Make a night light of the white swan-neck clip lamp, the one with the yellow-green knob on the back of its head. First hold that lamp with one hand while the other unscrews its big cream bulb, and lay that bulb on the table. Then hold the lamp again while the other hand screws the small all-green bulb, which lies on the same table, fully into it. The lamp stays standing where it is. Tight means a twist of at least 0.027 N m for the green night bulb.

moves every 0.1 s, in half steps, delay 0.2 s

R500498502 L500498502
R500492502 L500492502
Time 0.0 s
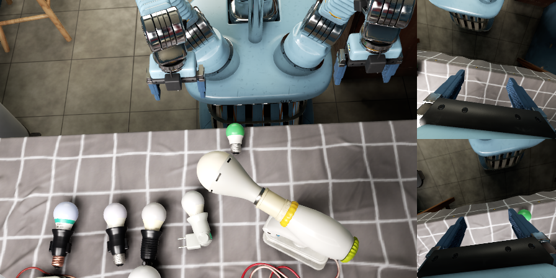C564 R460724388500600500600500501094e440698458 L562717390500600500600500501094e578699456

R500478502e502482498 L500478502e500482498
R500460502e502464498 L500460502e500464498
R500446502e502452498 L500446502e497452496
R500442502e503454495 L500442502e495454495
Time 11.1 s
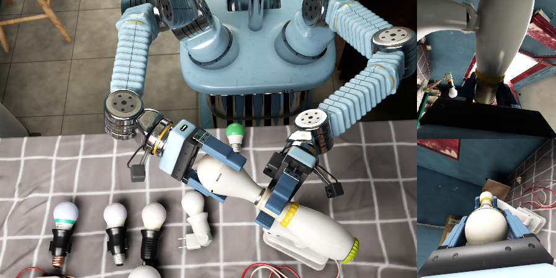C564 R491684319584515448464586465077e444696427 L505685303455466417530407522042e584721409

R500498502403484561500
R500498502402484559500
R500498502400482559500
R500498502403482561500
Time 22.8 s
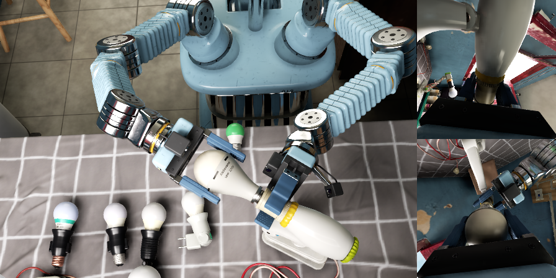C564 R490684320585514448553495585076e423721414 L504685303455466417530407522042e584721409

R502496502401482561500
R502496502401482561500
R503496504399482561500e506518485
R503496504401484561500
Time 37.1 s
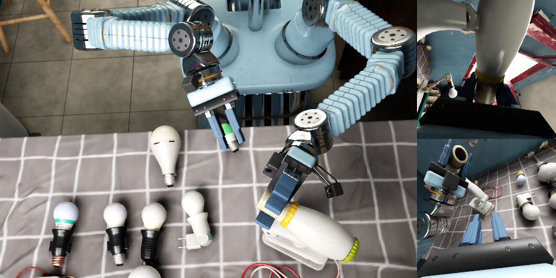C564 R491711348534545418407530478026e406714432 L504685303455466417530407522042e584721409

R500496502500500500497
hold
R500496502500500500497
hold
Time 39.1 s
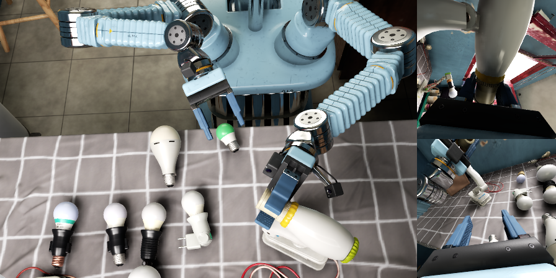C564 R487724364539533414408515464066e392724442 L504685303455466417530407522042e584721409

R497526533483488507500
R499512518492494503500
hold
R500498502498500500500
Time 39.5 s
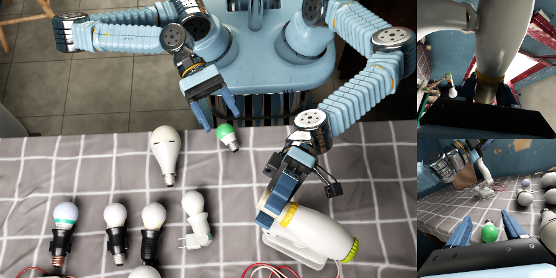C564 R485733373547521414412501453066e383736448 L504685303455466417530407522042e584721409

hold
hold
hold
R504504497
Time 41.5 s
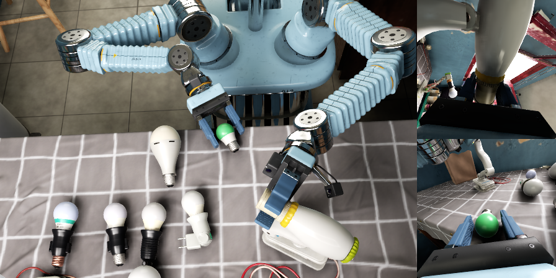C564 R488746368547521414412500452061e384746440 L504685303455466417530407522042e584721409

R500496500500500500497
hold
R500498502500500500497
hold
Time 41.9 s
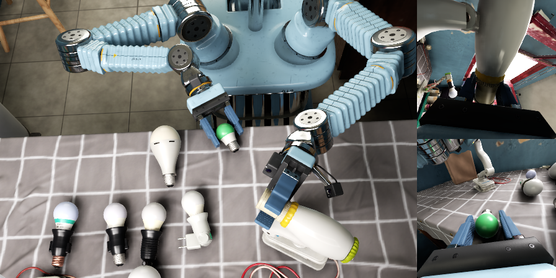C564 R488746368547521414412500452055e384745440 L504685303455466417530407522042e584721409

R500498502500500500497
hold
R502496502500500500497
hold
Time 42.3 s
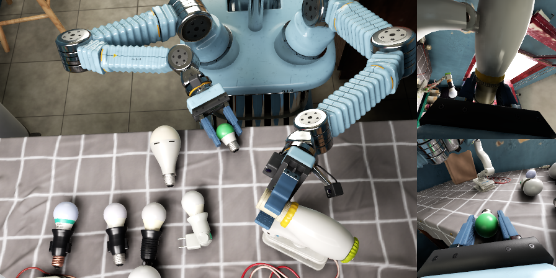C564 R488746368547521414413500452049e384746440 L504685303455466417530407522042e584721409

R502496502500500500497
hold
R500496502500500500497
hold
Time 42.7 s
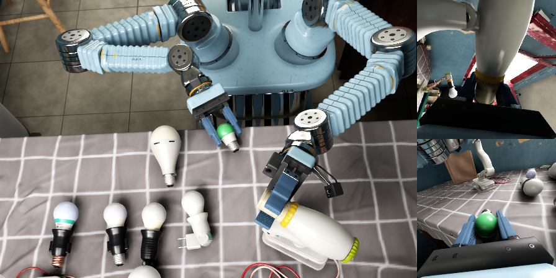C564 R488746368547521414412501452044e384745440 L504685303455466417530407522042e584721409

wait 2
R502490500
R502480498
R502460489501498496500
R502444477505496491500
R501428457512492484500e510474496
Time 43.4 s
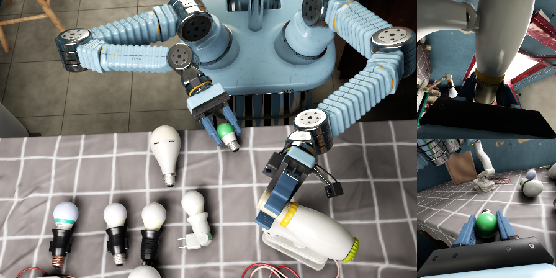C564 R488744368547521414413501452044e384744440 L504685303455466417530407522042e584721409

R501418443517490479500e514476488
R499412433518486473500
R500410429519484470500
R500410425519480468500e529496455
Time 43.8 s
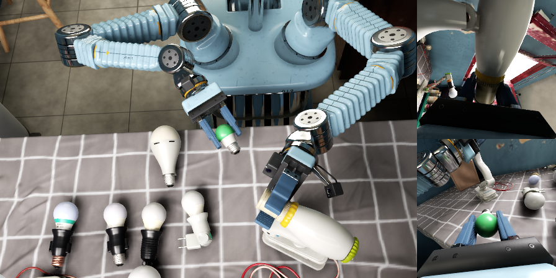C564 R488732360553522418415512448044e386739440 L504685303455466417530407522042e584721409

R499408423519478468500e537522431
R499410423519478468500e551534415
R502412425519476470500
R504412426520480472500
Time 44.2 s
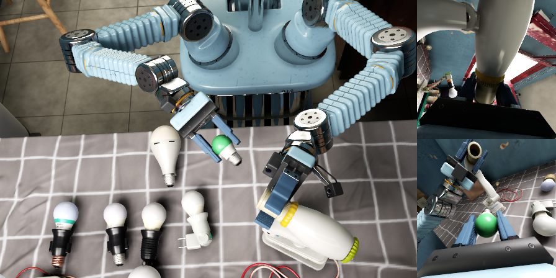C564 R488715345567521429427536442044e392738431 L504685303455466417530407522042e584721409

R504414426522482476500
R507416432523488480500
R512424435521490482500
R518438448516496487500
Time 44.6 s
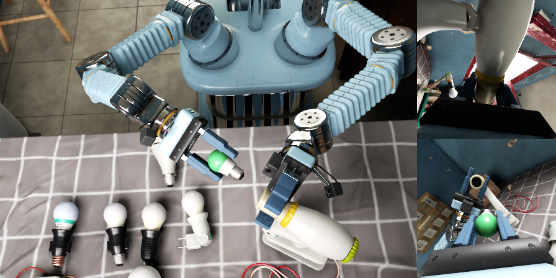C564 R488698331580516443445557439044e407740415 L504685303455466417530407522042e584721410

R523454458511498492500
R522470474
R516484487
R507492495
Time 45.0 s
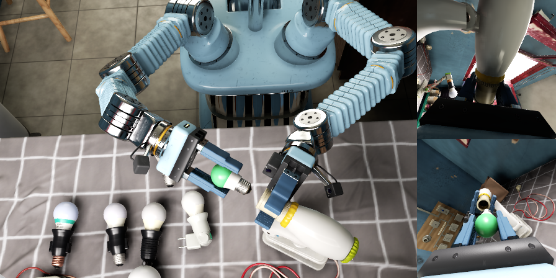C564 R492686320585515450455569444044e426730407 L504685303455466417530407522042e584721410

hold
hold
hold
hold
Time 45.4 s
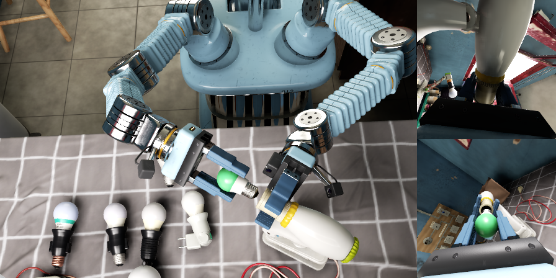C564 R494685317585515449454569444044e430728406 L504685303455466417530407522042e584721410

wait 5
R504496501500500498500
R508496501
R512498498
R512498496
R512498496
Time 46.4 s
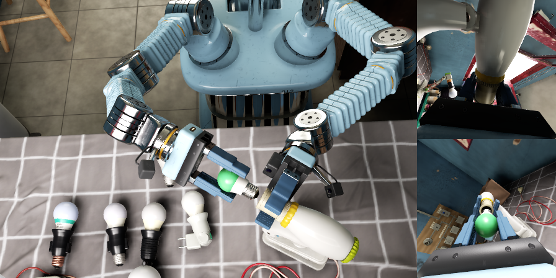C564 R494685317585515449455570444044e430728406 L504685303455466417530407522042e584721409

R513498496
R513500496
R512500496
R512500496
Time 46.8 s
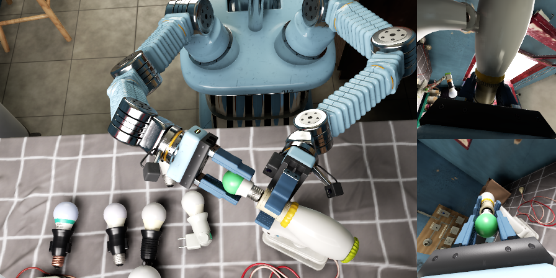C564 R496685316585515449455570444044e432727406 L504685303455466417530407522042e584721409

R512498496
R512498496
R508498499
R506498501
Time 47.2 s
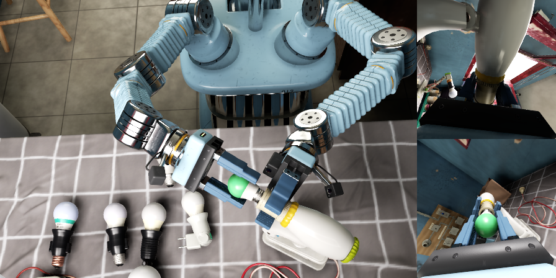C564 R499685315585515449455570444044e435727405 L505685303455466417530407522042e584721409

hold
R500498502 L500496502500500500500
R501498504
hold
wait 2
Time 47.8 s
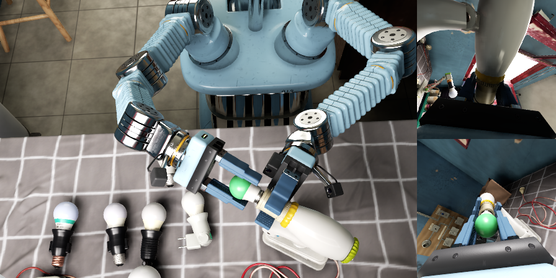C564 R499685314585514449455570444044e436727405 L504685303455466417530407522042e584721410

hold
R503498504535506478500 L502496502
R503498504572512456500
R502498502594516444500
R502498502598516441500
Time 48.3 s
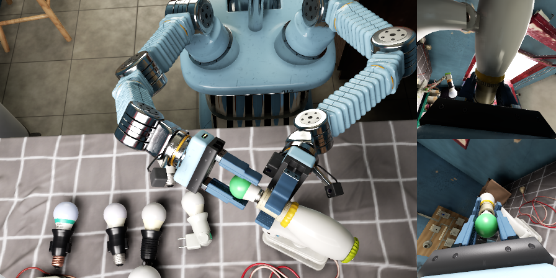C564 R499685314585514449457575450044e435727405 L505685303455466417530407522042e584721410

R503496504598518441500
R501496504598518441500e500498502
R501496504598516441500
R500496502597516439500
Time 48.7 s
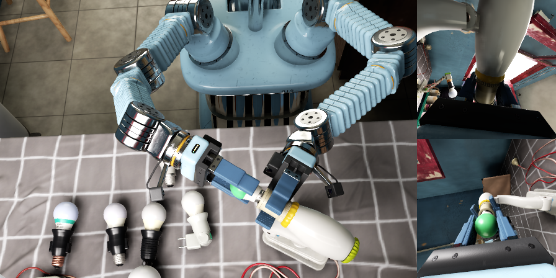C564 R499686314585515449490599512044e434725406 L505685303455466417530407522042e584721410

R501496504598516441500
R501494504598516441500
R501494504596516442500
R501494504596516442500
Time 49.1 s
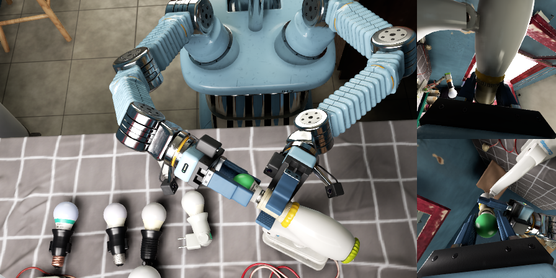C564 R499686314585514449531566569044e434724407 L505685303456466417530407522042e584721410

R501494504598516441500
R501494504598518441500e504494501
R500496502598518441500
R500496502597518439500
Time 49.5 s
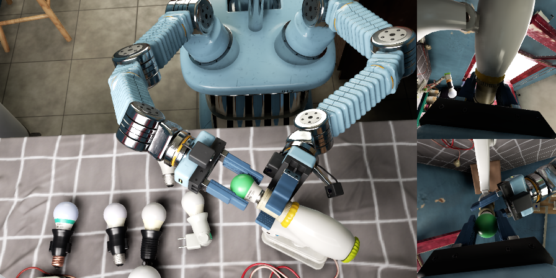C564 R500686314585515449552495585044e433722408 L505684303456466417530407522042e584721410

R500496502595516440500
R500496502595516440500
R500496502598516441500
R500496502598516441500
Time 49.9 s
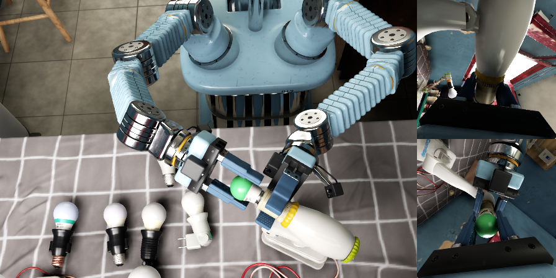C564 R500686314585515449544427552044e433720409 L505685303456466417530407522042e584721409

R502496502595516440500
R500496502595518440500
R502496502595518440500e500498500 L503498504
R502498502595518440500
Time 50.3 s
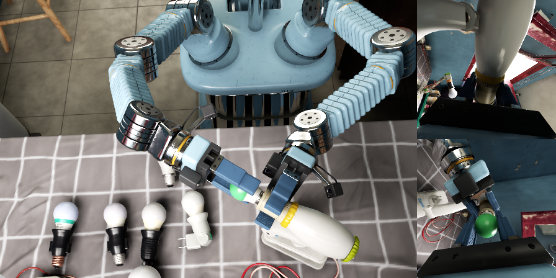C564 R500686314585515449511401488044e434718411 L504685303456466417530407522042e583721409

R502498502595518440500
R502498500595518440500
R504498499595516440500
R502498500597516439500
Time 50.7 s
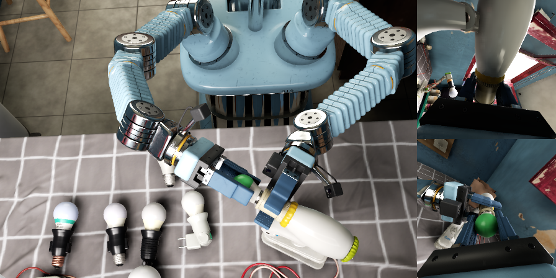C564 R500685314585515449470433432044e433716412 L504685303455466417529407522042e584721409

R502498502598518441500
R502498502598518441500
R505498503596516442500
R505500503592516444500
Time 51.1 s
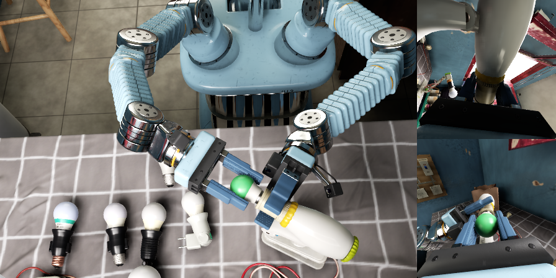C564 R500685314585515449448504415044e435714413 L504685303455466417530407522042e584721409

R505500503566510461500
R505500503537506478500
R505500503520502489500
R505498505515502491500
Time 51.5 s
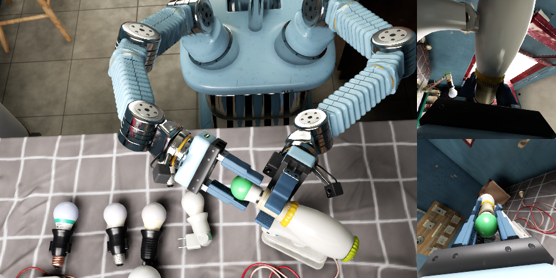C564 R500685314584515448453567442044e435711415 L504685303455466417530407522042e584721409

R507500505515500491500
R505498503515502491500
R505500503517502491500e530478511
R505498503515502491500e532478511
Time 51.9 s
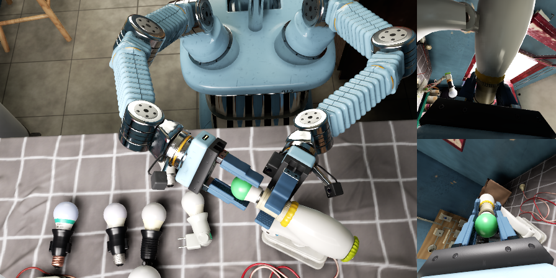C564 R500686314584515449457577452044e438708417 L504685303455466417530407522042e584721409

R507500505515502491500e534482509
R505500503515502491500e537484506
R507506503517502491500e549486502
R505500503515502491500e555486501
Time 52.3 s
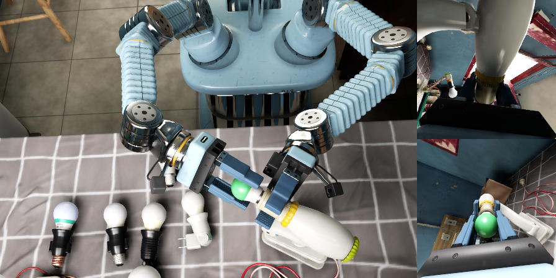C564 R500686314584515449462584462044e443704419 L505685303455466417530407522042e584721410

R505496505
hold
hold
hold
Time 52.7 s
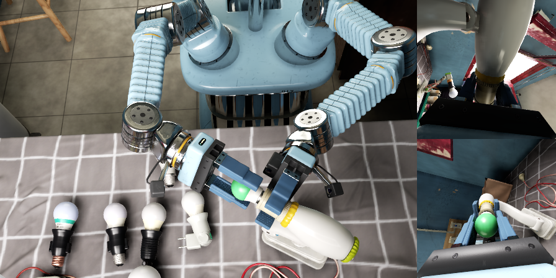C564 R500686314585514449467590471044e451701421 L505685303455466417530407522042e584721410

R501496504500498500510
hold
hold
hold
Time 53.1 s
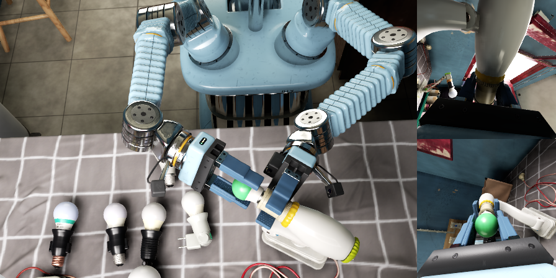C564 R500685314585515449467590471053e452701421 L505685303456466417530407522042e584721410

R502498502482498511500
R500498502447492533500e506500499
R501496504415486551500
R501496504402482559500
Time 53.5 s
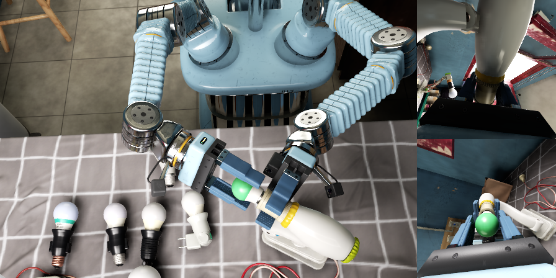C564 R500686314585515449463586464054e452701420 L505685303456466417530407522042e584721410

R500498502401482561500
R500498502399484561500
R500498502401484561500
R499496504401482561500
